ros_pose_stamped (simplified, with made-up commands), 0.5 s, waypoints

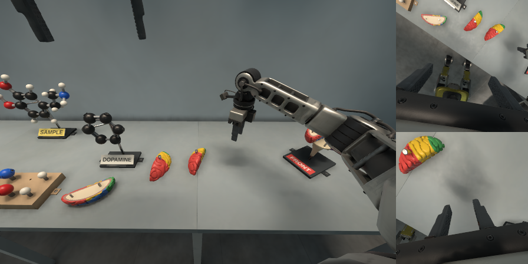R 481 -333 145, 0 -1 -100, 55 -83 1, 43. L 403 16 482, 0 0 -100, 0 -100 0, 110. Base. Camera 121 -31 486, 75 -29 -60, -36 -93 0
right_pose: {position: {x: 0.4810, y: -0.3332, z: 0.1451}, orientation: {x: 0.957, y: 0.289, z: -0.002, w: 0.003}}
right_gripper: {position: 0.0426}
left_pose: {position: {x: 0.4031, y: 0.0160, z: 0.4815}, orientation: {x: 1.000, y: 0.001, z: 0.001, w: 0.000}}
left_gripper: {position: 0.1100}
base: {forward: 0.0000, left: 0.0000, turn_left: 0.000}

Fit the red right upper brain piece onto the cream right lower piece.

right_pose: {position: {x: 0.5328, y: -0.1825, z: 0.0953}, orientation: {x: 0.912, y: 0.410, z: 0.002, w: 0.001}}
right_gripper: {position: 0.0387}
left_pose: {position: {x: 0.4032, y: 0.0160, z: 0.4815}, orientation: {x: 1.000, y: 0.001, z: 0.000, w: 0.001}}
base: {forward: -0.0003, left: 0.0000, turn_left: 0.000}
